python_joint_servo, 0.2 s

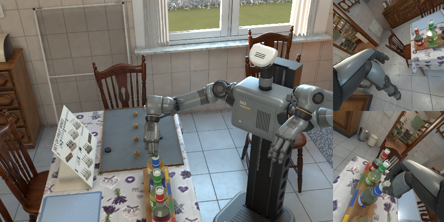R joints 40 56 -12 112 69 -83 11, 608 -224 281, 7 6 -100, 84 53 9, 15, tips 17 29 124, 25 62 125, 6 60 124, -14 43 56. L joints 57 114 -16 123 114 -78 32, 461 298 459, 1 -1 -100, -99 17 -1, 96, tips 17 13 122, 29 -106 123, 6 -107 125, -18 -107 121. Torso joints 587. Base. Camera 1533 725 1321, -62 -58 -53, -66 75 -4
right.servo_j([0.694, 0.986, -0.214, 1.956, 1.208, -1.441, 0.188])
right.gripper.move(0.015)
right.move_thumb(0.017, 0.029, 0.124)
right.move_index(0.025, 0.062, 0.125)
right.move_middle(0.006, 0.060, 0.124)
right.move_ring(-0.014, 0.043, 0.056)
left.servo_j([0.990, 1.991, -0.273, 2.141, 1.983, -1.359, 0.553])
left.gripper.move(0.096)
left.move_thumb(0.017, 0.013, 0.122)
left.move_index(0.029, -0.106, 0.123)
left.move_middle(0.006, -0.107, 0.125)
left.move_ring(-0.018, -0.107, 0.121)
torso.move(0.587)
base.move(0.000, 0.000, 0.000)

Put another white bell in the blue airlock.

right.gripper.move(0.018)
right.move_thumb(0.017, 0.027, 0.124)
right.move_index(0.025, 0.064, 0.125)
right.move_middle(0.006, 0.062, 0.124)
right.move_ring(-0.013, 0.042, 0.056)
